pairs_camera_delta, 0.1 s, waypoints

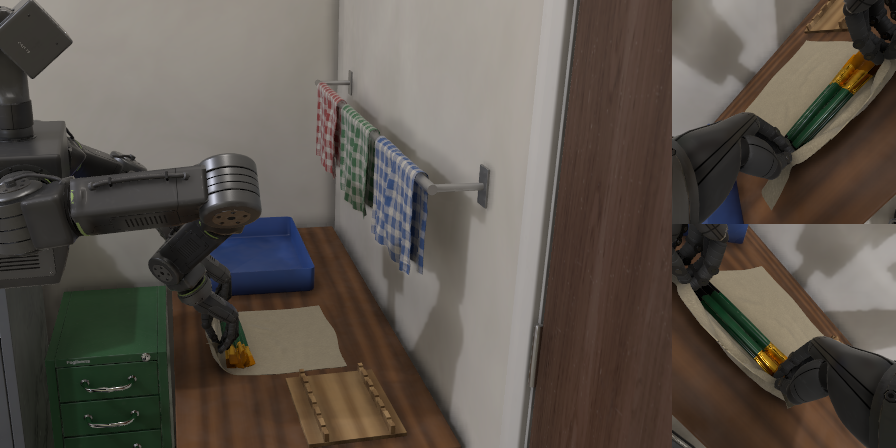R -229 230 1561, -13 95 29, 94 2 35, 0, tips 13 39 102, 18 48 105, 4 45 104, -11 42 102, -24 44 92. L -263 173 1724, -13 94 32, -99 -10 -12, 0, tips 13 -43 100, 19 -48 105, 4 -47 105, -10 -41 102, -24 -43 92. Base. Camera 781, 2 -94 -33

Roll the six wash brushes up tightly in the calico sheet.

R: position x=+4 y=-1 z=+0 rotation rx=-0.2 ry=-0.4 rz=+1.3 thumb thumb_x=+5 thumb_y=+29 thumb_z=-20 index index_x=-2 index_y=-22 index_z=-11 middle middle_x=+0 middle_y=-8 middle_z=-4 ring ring_x=+0 ring_y=+1 ring_z=+0 little little_x=+0 little_y=+1 little_z=+0 | L: position x=+4 y=-1 z=+1 rotation rx=-0.2 ry=-0.4 rz=+1.1 thumb thumb_x=+5 thumb_y=-25 thumb_z=-17 index index_x=-2 index_y=+22 index_z=-10 middle middle_x=+0 middle_y=+9 middle_z=-5 ring ring_x=+0 ring_y=-1 ring_z=+0 little little_x=+0 little_y=-1 little_z=+0 | base forward=+0 left=+0 turn_left=+0.0
